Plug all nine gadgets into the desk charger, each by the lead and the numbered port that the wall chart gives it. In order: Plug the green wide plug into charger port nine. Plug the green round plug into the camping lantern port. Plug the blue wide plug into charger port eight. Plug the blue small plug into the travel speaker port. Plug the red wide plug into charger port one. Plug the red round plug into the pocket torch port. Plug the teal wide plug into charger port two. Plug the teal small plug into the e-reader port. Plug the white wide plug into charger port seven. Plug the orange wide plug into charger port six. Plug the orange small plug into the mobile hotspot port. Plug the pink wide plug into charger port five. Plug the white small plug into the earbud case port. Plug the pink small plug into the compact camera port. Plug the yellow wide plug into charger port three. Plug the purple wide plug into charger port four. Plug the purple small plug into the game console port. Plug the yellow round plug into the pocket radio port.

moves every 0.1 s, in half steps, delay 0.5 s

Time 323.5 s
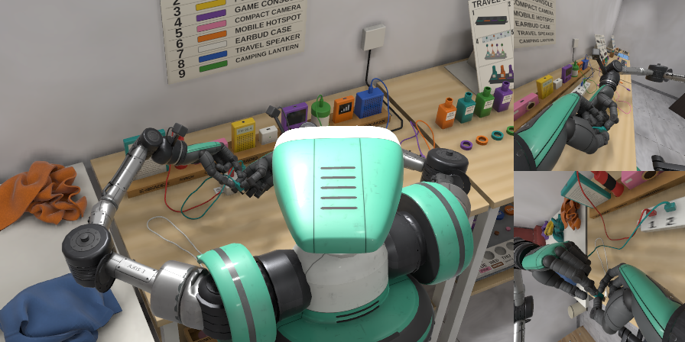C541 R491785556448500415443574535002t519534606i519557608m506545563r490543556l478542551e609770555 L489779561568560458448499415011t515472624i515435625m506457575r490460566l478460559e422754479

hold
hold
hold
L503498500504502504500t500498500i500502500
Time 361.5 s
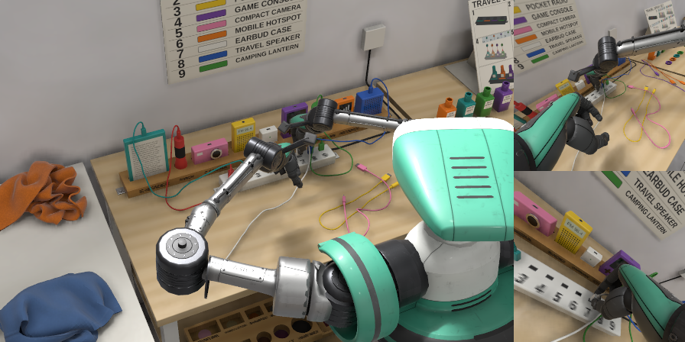C541 R530810623500600503464497593000t515537624i516555625m506545563r490543556l478542551e618756565 L527782566542591502506500400013t515473624i515433625m506457574r490460566l478461560e467741465

R501494499
hold
hold
R501498499501502510500t501508498
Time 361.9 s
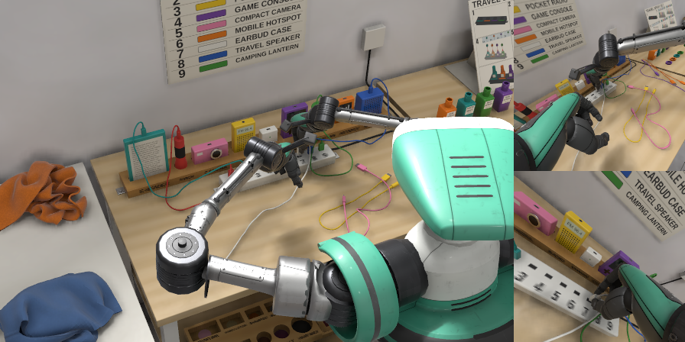C541 R531809624500600503461497592000t515537624i516556625m506545563r490543556l478542551e619755565 L527782566542591502506499400013t515473624i515433625m506457574r490460566l478461560e467741465

R503498497501504518500
hold
R503498500500502506500
hold
R500500500
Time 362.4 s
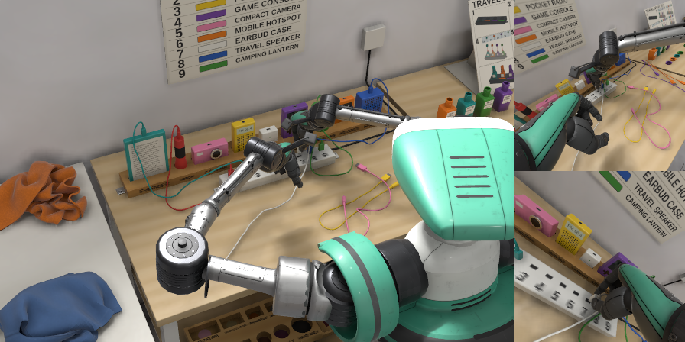C541 R531808624500600503460498592000t515537624i516556626m506545563r490543556l478542551e620755566 L527782566542591502506499400013t515473624i515433625m506457574r490460566l478461560e467741465

hold
hold
hold
R497502500501502499500t502513496i502488496
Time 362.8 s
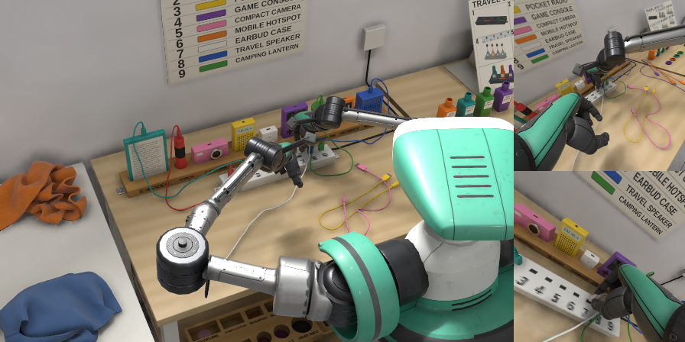C541 R531808623492600503462494592000t515536624i516556625m506545563r490543556l478542551e624756567 L527782566542591502506499400013t515473624i515433625m506457574r490460566l478461560e467741465

R497506500501504499500t502514495i502487495
R497508500501506499500i502486495
R500508500
R500508500500504500500
R501510499
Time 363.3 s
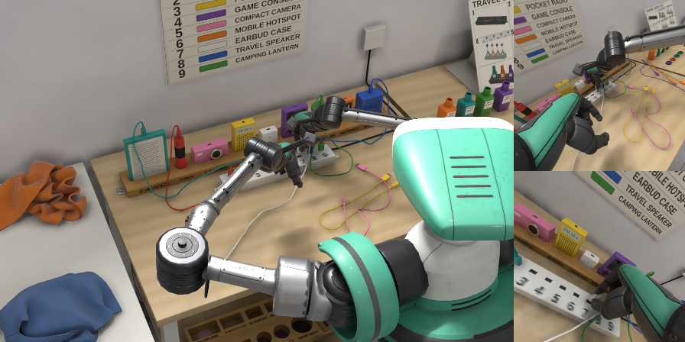C541 R531808623492600503462494593000t515536624i516556625m506545563r490543556l478542551e624756567 L527782566542591502506499400013t515473624i515433625m506457574r490460566l478461560e467741465

R501512499
R501514499500502500500
hold
R500512500
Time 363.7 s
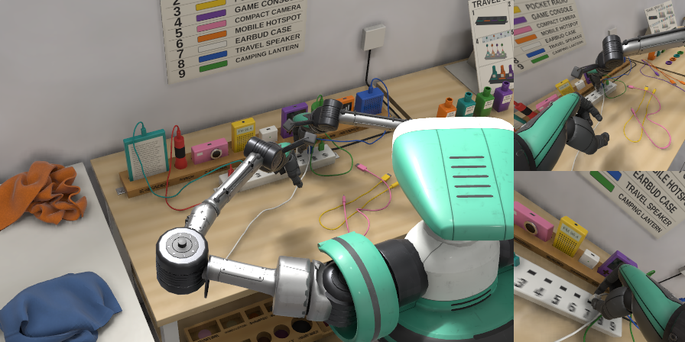C541 R531809623493600504465494594000t515537624i516556626m506545563r490543556l478542551e622756566 L527782566542591502506499400013t515473624i515433625m506457574r490460566l478461560e467741465

hold
hold
hold
R503506500t501511496i502487495
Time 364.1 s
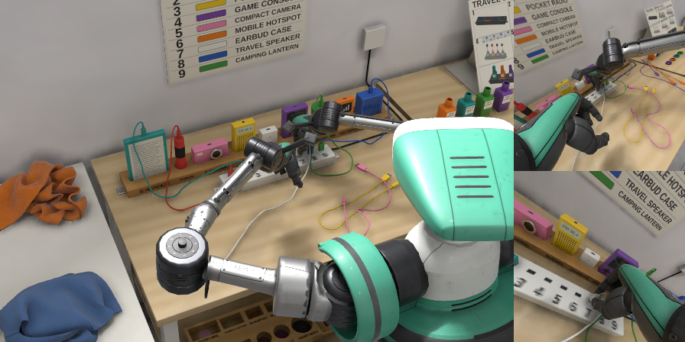C541 R531810623492600504467493594000t515538624i516556626m506545563r490543556l478542551e622757566 L527782566542591502506500400013t515473624i515433625m506457574r490460566l478461560e467741465

R503502500t501510497i502488496
R500498500500498500500i502489496
R500492500500496500500t502509497
R500486500500494500500i502490496
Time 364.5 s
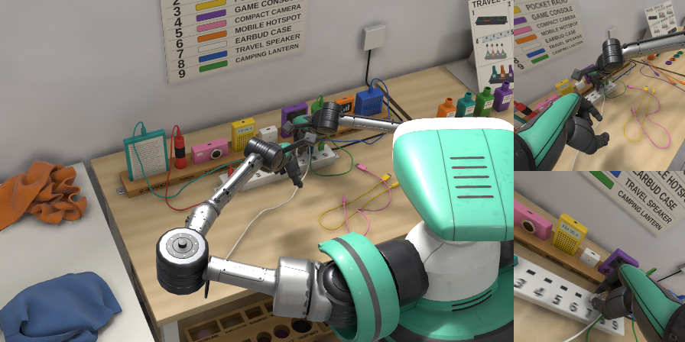C541 R531811623492600504467493594000t515538624i516556626m506545563r490543556l478542551e622757566 L527782566542591502506500400013t515473624i515433625m506457574r490460566l478461560e467741465

R500482500500494500500t501509497
R501488499
Ri501491497
hold
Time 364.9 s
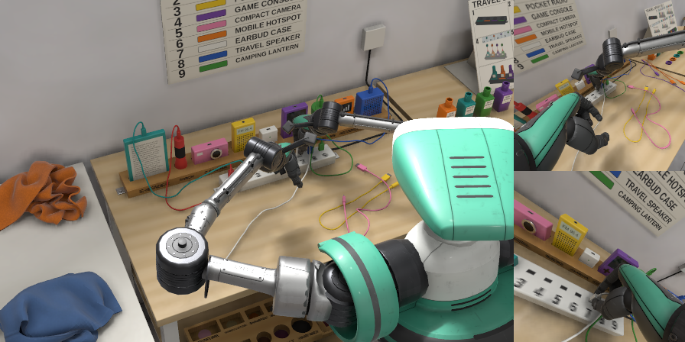C541 R531810623492600504466494594000t514537624i516556626m506545563r490543556l478542551e622757566 L527782566542591502506499400013t515473624i515433625m506457574r490460566l478461560e467741465

hold
R503502500503500503500t502512496i502487495
R504504499506502503500t502513496i503486495
R504508499506504503500
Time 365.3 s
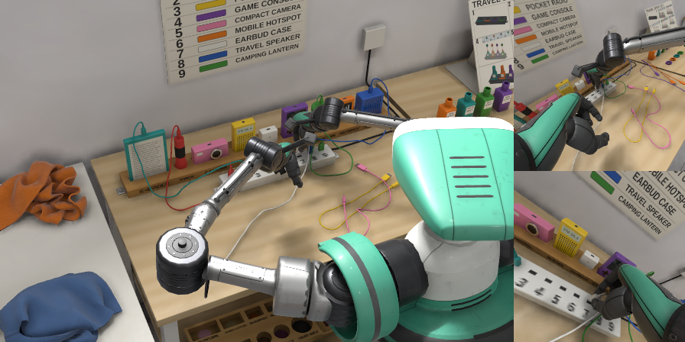C541 R531808623492600504464494593000t515537624i517556625m506545563r490543556l478542551e623756566 L527782566542591502506500400013t515473624i515433625m506457574r490460566l478461560e467741465

R501508499501504501500i502486495
R501508501
R500508500500502500500
R500510500e499498501
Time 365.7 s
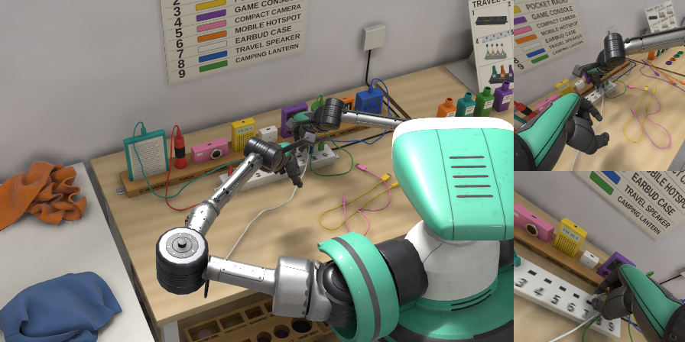C541 R531808624491599505464492593000t515537624i516556625m506545563r490543556l478542551e624756567 L527782566542591502506499400013t515473624i515433625m506457574r490460566l478461560e467741465

R501514499500502500500
R503514500
hold
hold
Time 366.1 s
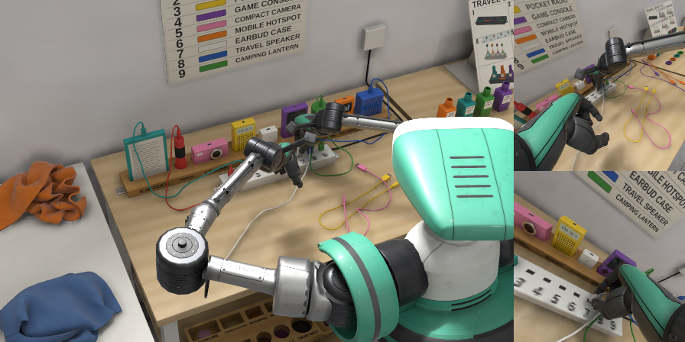C541 R531810624490599506466491594000t515537624i516556626m506545563r490543556l478542551e625758567 L527782566542591502506499400013t515473624i515433625m506457574r490460566l478461560e467741465

R503512500499502501500t502516494i503483493
R503514503498504504500t504525489i505475488m500500501l500500501
R503516503t504527488i505473486
R503518500
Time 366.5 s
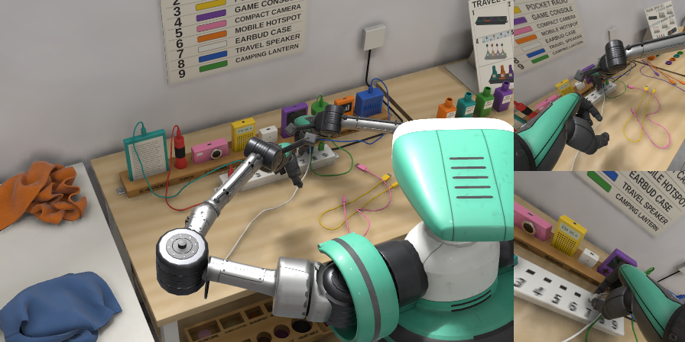C541 R531810623490599507467490594000t515537624i516556626m506545563r490543556l478542551e624757567 L527782566542591502506500400013t515473624i515433625m506457574r490460566l478461560e467741465

R503520500l501500500
R501524501i505473486m500500499
R501526501
R501528501
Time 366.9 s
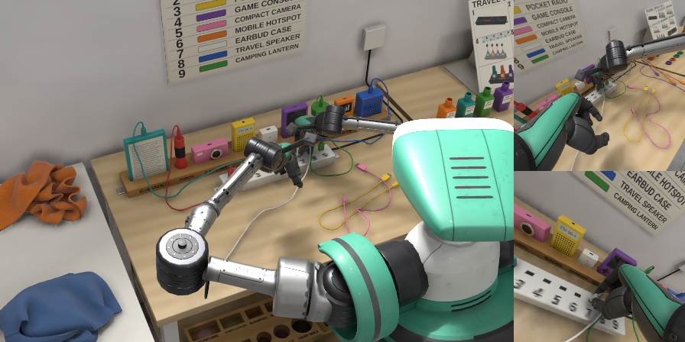C541 R531811623488599507469490594000t515538624i516556625m507545563r490543556l478542551e625758567 L527782566542591502506500400013t515473624i515433625m506457574r490460566l478461560e467741465

R501522501
hold
hold
hold
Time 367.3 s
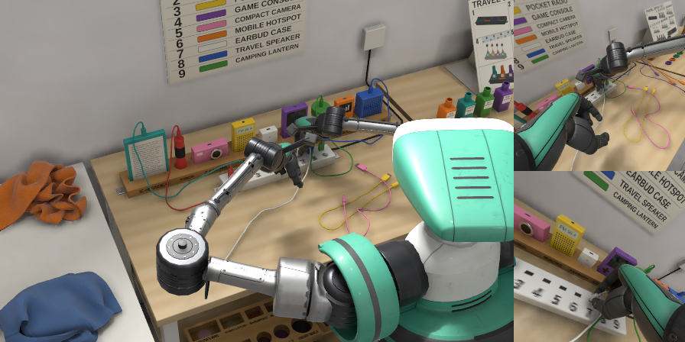C541 R531812623487599507469490594000t514538624i516556625m507545563r490543556l478542551e625758567 L527782566542591502506500400013t515473624i515433625m506457574r490460566l478461560e467741465

hold
hold
R504512502t504525489i505474487m500500501
R504504502t503514495i503486494m500500503r500498502l501499502
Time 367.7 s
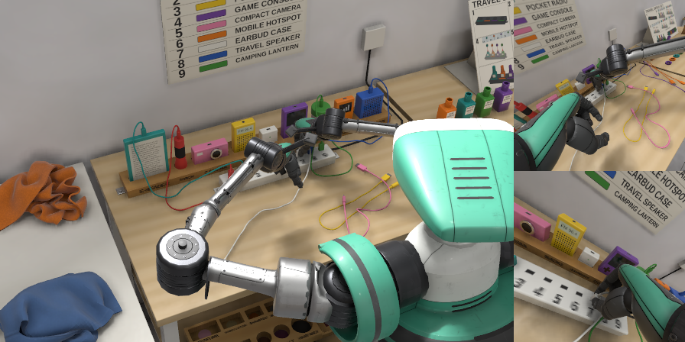C541 R531812623487599507469489594000t514538624i516555625m507545563r490543556l478542551e625759567 L527782566542591502506500400013t515473624i515433625m506457574r490460566l478461560e467741465

R503502503t501498500i500501499m500499508r500496505l501499503
R501502501497500500500t500490501i498509500m500499506r500498508l500498505
R501494501t500490501i498510500l500499503
R500484500t500491500i498509500m500500503
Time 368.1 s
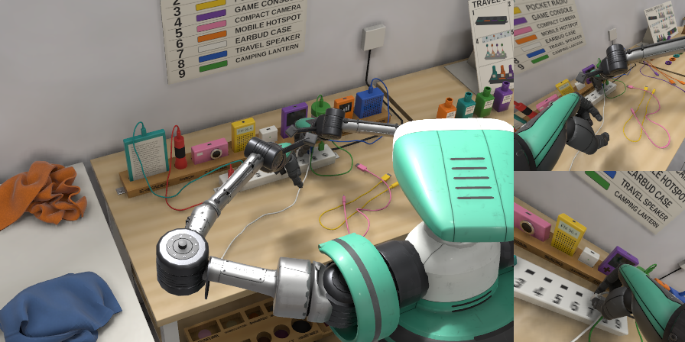C541 R531812623487599507469489594000t514538624i516556625m507545563r490543556l478542551e625759567 L527782566542591502506500400013t515473624i515433625m506457574r490460566l478461560e467741465

R500472500t500497500i499503500m499500504r500500502l500500502
R501466499
R501464499t500501500i500499500m500500502
R500470500l500500502
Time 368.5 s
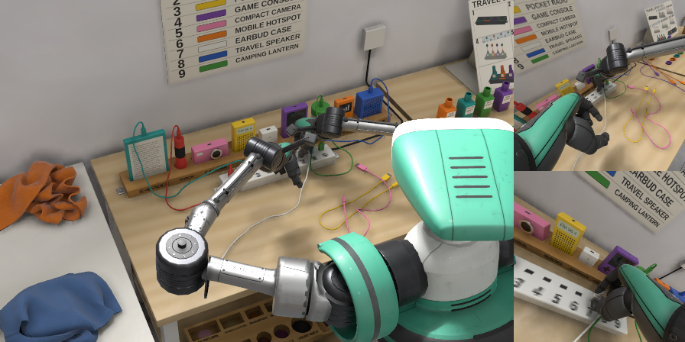C541 R531812623488599506469491595005t515532624i516561625m507544569r490540563l479540555e625759567 L527782566542591502506499400013t515473624i515433625m506457574r490460566l478461560e467741465

R500482500m500500501
hold
R499498499l501499501
hold
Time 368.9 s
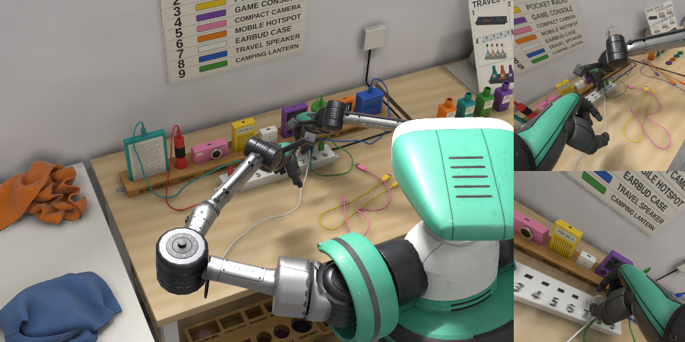C541 R532807623488599506469491595013t515527624i515566625m506544573r490540566l478540558e626757567 L527782566542591502506500400013t515473624i515433625m506457574r490460566l478461560e467741465

R500498497
R506492489e510490502
R512482478
R527468464
R544462453500498497500
R567452454499498496500
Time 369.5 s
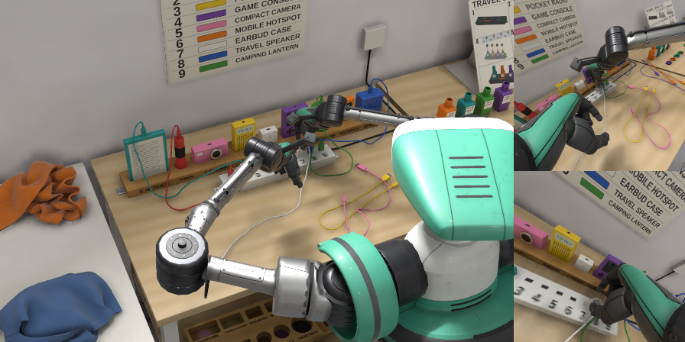C541 R531804623488599506469491595012t515528624i515566625m506543574r490540566l479539560e626755567 L527782566542591502506499400013t515473624i515433625m506457574r490460566l478461560e467741465

R588450459497496494500e590474503
R607452471496494493500e601472497
R620456482493494490500e607476488
R624458489493494490500e608480478
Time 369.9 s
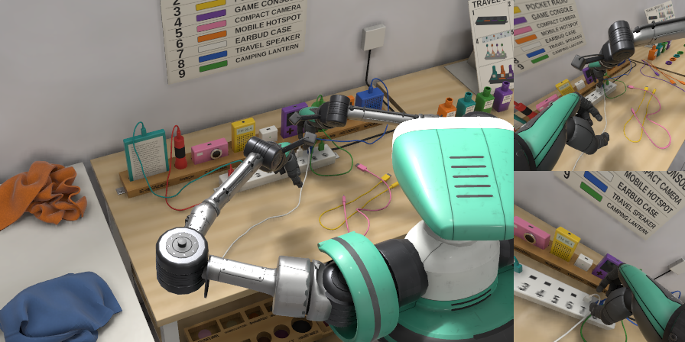C541 R534800619488599506469491595012t515528624i515566625m506543574r490540566l479539560e630753568 L527782566542591502506499400013t515473624i515433625m506457574r490460566l478461560e467741465

R622462490493492490500
R611464490495492491500
R595468491495494491500
R571476494496496493500
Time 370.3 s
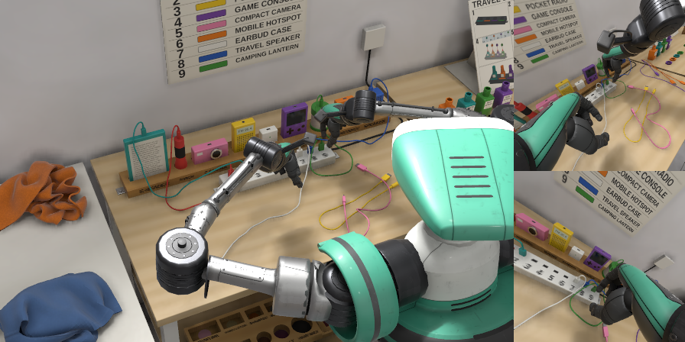C541 R550791611491599505466492594012t515528624i515566625m506543574r490540566l479539560e648749569 L527782566542591502506499400013t515473624i515433625m506457574r490460566l478461560e467741465

R545484496
R523494498
hold
hold
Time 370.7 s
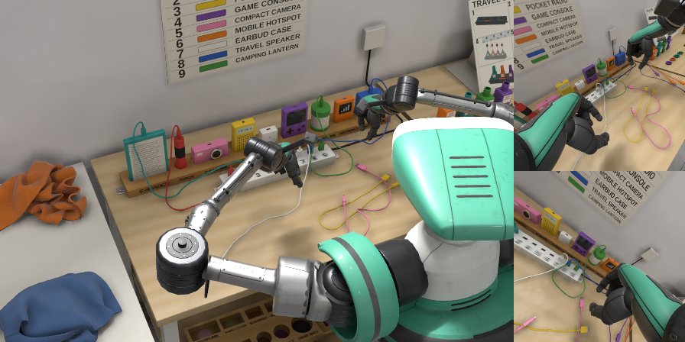C541 R575783609496600502461497592012t515528624i515566625m506543574r490540566l479539560e668746563 L527782566542591502506499400013t515473624i515433625m506457574r490460566l478461560e467741465

hold
B499498500
B498492500
B496484500
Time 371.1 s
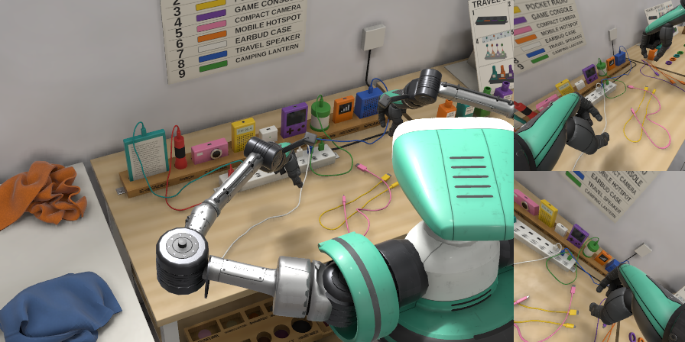C541 R585780608499600500460499592012t515528624i515566625m506543574r490540566l479539560e676745560 L527782566542591502506499400013t515473624i515433625m506457574r490460566l478461560e467741465

B493476500
B490469500
R506498500500500500500 B488462500
B487455500
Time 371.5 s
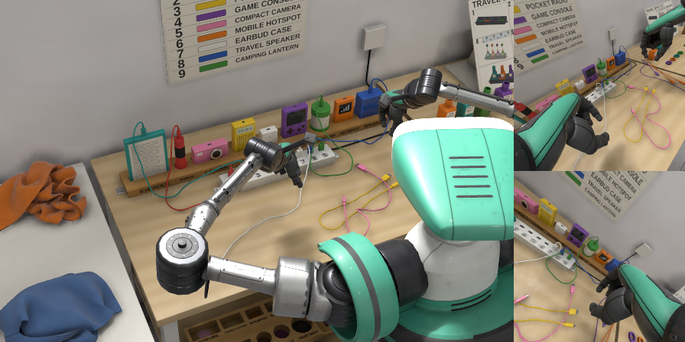C541 R586780608500600500460500592012t515528624i515566625m506543574r490540566l479539560e676745560 L527782566542591502506499400013t515473624i515433625m506457574r490460566l478461560e467741465

B485450501
B484447501
B483444500
B483443500
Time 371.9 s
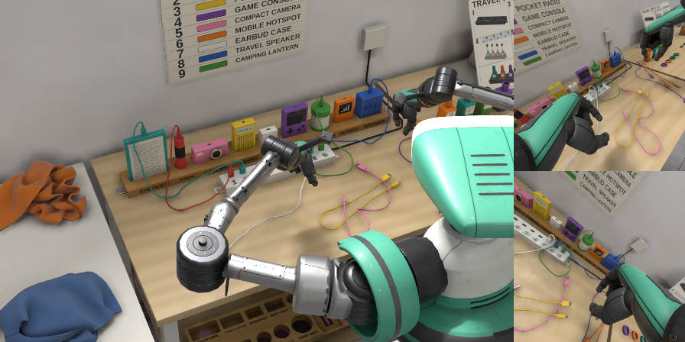C541 R596780609500600500460500592012t515528624i515566625m506543574r490540566l479539560e686745561 L538782567542591502506499400013t515473624i515433625m506457574r490460566l478461560e476741466

B483443500
B484445500
R499500499 B484447500
B486451501
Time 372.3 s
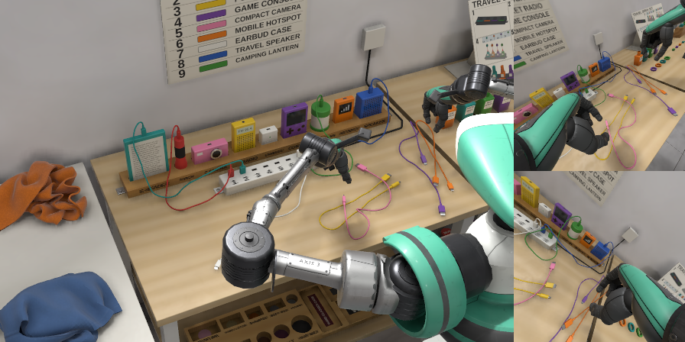C541 R618780612500600500460500592012t515528624i515566625m506543574r490540566l479539560e705745563 L560782570542591502507499400013t515473624i515433625m506457574r490460566l478461560e497741468

B487457500
B489463500
B491470500
B494478501
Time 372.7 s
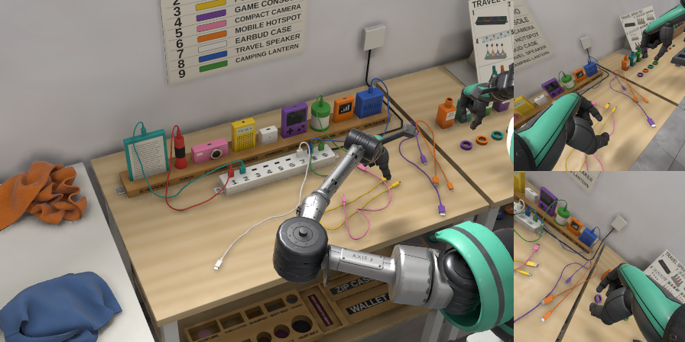C541 R642780615500600500460500592012t515528624i515566625m506543574r490540566l479539560e729745566 L583782573542591502507499400013t515473624i515433625m506457574r490460566l478461560e520741471

B496487500
hold
hold
hold
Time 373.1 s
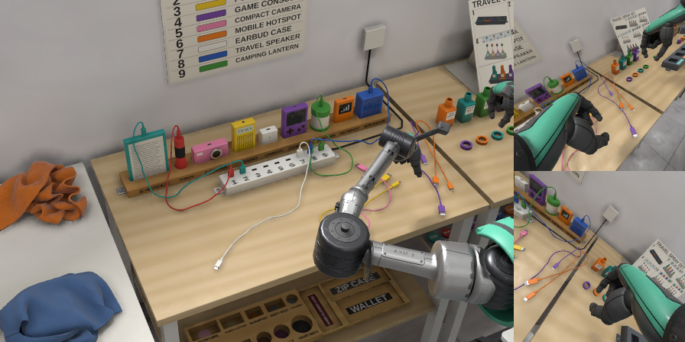C541 R659780617500600500460500591012t515528624i515566625m506543574r490540566l479539560e748745569 L601782575542591502507499400013t515473624i515433625m506457574r490460566l478461560e539741474

hold
hold
hold
hold
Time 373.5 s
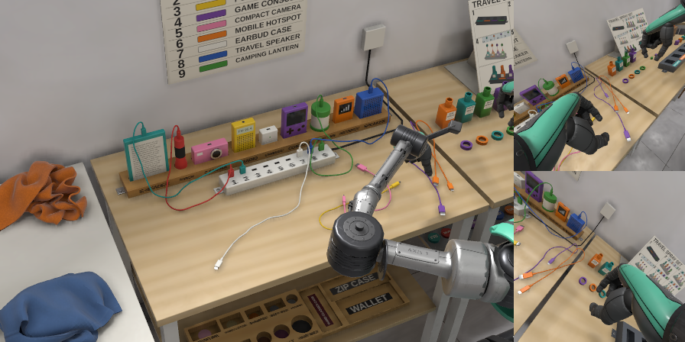C541 R664780618500600500460500591012t515528624i515566625m506543574r490540566l479539560e754745570 L606782576542591502507499400013t515473624i515433625m506457574r490460566l478461560e546741474

hold
R501496499497496503500 L503502503499494501500i500499500
R506492497494490505500 L508504509497486506500
R511486498487484509500 L514508517494476508500
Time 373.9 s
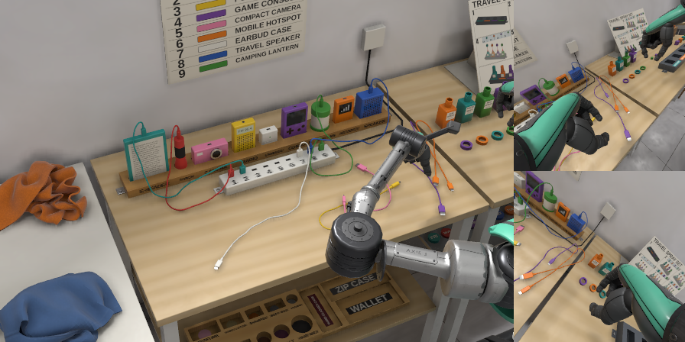C541 R664780618500600500460500591012t515528624i515566625m506543574r490540566l479539560e754745570 L606782576542591502507499400013t515473624i515433625m506457574r490460566l478461560e545741474

R513482496483478514500 L516514523491466511500
R516476496477470519500 L522520529490458515500
R517474495474466522500 L526522536489450518500i500501500
R520472495472464523500 L528522539488446519500e547470598
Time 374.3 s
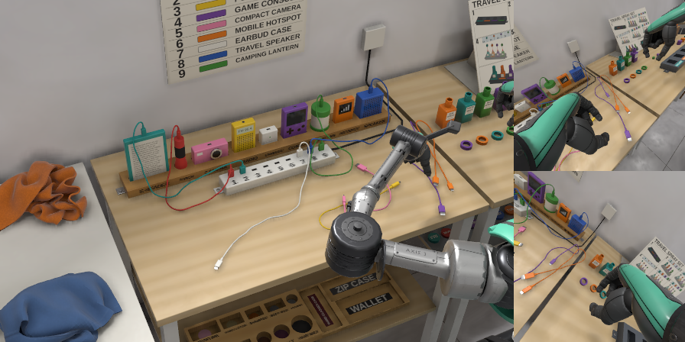C541 R663779618499600499458501591012t515528624i515566625m506543574r490540566l479539560e755745570 L606783576542591503509499400013t515473624i515433625m506457574r490460566l478461560e545741475

R520472495472462523500 L528522539488446519500
R519470496472462523500 L527522538487446521500
R517470495472462523500 L525524539485446519500
R516472494471464522500 L525526539487446518500
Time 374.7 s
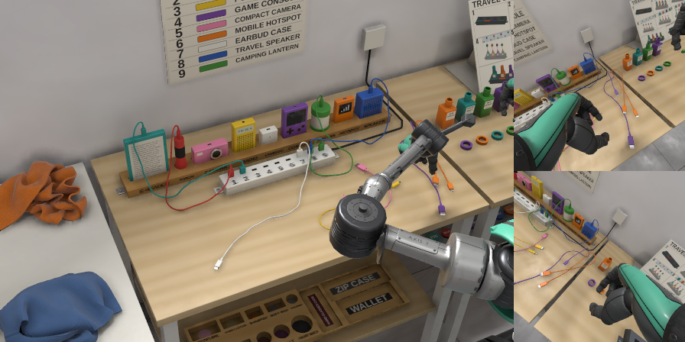C541 R666775616490598485443507582012t515528624i515566625m506543574r490540566l479539560e758745567 L609786581533594506534494406014t515473624i515432625m506457574r490460566l478461560e548738484

R516474494471464522500 L527528541487448518500e599500589
R516474494471464522500 L530536544488448517500e606512582
R516474494474464522500 L534544545491450514500e612524573
R513478493475466520500 L535554544495456510500
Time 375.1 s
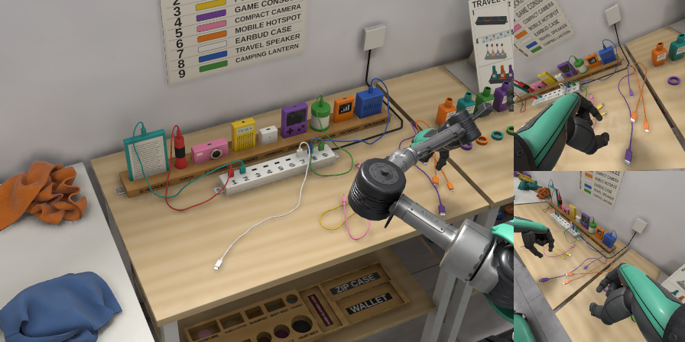C541 R669769615482591463422510562012t515528624i515566625m506543574r490540566l479539560e760747566 L614791589517598507567494426013t515473624i515433625m506457574r490460566l478461560e559733504

R510480496478472518500 L531552542498464504500
R507484496484480512500 L521546532500474503500
R504488496490486507500 L515532522501482501500e545544516
R502494496494492503500 L510516510e521532508
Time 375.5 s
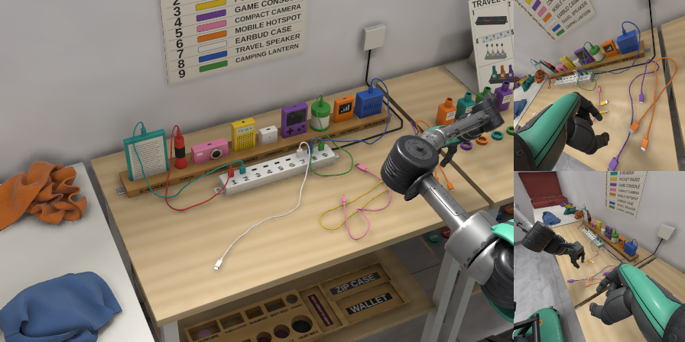C541 R673763613481579441408507539012t515528624i515566625m506543574r490540566l479539560e754749570 L619797598504600502590497456013t515473624i515433625m506457574r490460566l478461560e578734522

hold
hold
hold
hold
